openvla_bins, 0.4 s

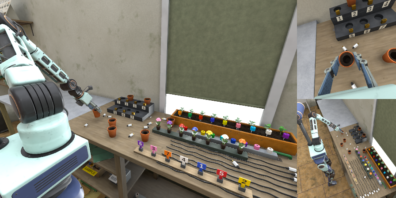R -386 79 1033, 29 57 77, 87 17 -46, 52. Base. Camera 516, -1 -94 -35

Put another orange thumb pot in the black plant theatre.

163 77 171 128 128 128 88 128 128 128
